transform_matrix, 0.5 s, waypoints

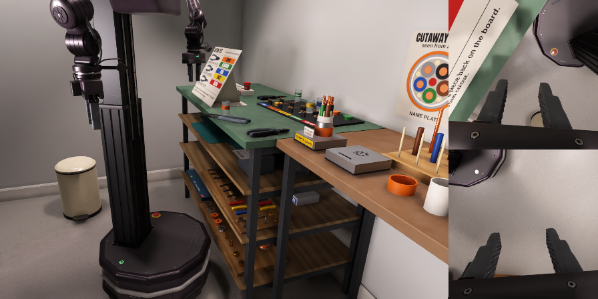R 43 -422 954, -1 0 -100, 68 -73 0, 52. L 114 307 980, 0 0 -100, -50 -87 0, 36. Base. Camera 550 -1157 1187, -18 92 -35, 98 20 2
right matrix: 0.734 0.679 -0.006 0.043 0.679 -0.734 -0.004 -0.422 -0.007 -0.001 -1.000 0.954; gripper: 0.052
left matrix: 0.865 -0.501 -0.002 0.114 -0.501 -0.865 0.004 0.307 -0.004 -0.002 -1.000 0.980; gripper: 0.036
base: 0.000 0.000 0.000

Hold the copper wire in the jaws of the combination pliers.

right matrix: 0.734 0.679 -0.006 0.043 0.679 -0.734 -0.004 -0.422 -0.007 -0.002 -1.000 0.953
left matrix: 0.865 -0.501 -0.002 0.113 -0.501 -0.865 0.004 0.306 -0.004 -0.003 -1.000 0.981
base: 0.005 -0.013 -0.085
